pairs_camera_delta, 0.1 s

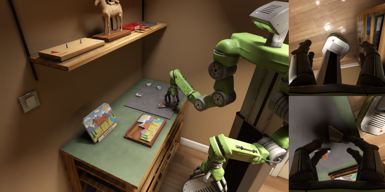R 223 60 1485, -6 87 49, 58 43 -69, 57, tips 18 -37 146, 18 37 146, -18 36 147, -18 -36 147. L 288 408 819, -1 86 52, -74 -36 57, 126, tips 18 74 147, 18 -74 147, -18 -74 147, -18 74 147. Base. Camera 1680, 1 -85 -52

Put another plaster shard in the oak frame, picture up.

R: position x=+0 y=+4 z=+2 rotation rx=+0.1 ry=+0.1 rz=-0.1 grip=+1 thumb thumb_x=+0 thumb_y=+0 thumb_z=+0 index index_x=+0 index_y=+1 index_z=+0 middle middle_x=+0 middle_y=+0 middle_z=+0 ring ring_x=+0 ring_y=+0 ring_z=+0 | L: position x=+0 y=+0 z=+0 | base forward=+0 left=+0 turn_left=+0.0
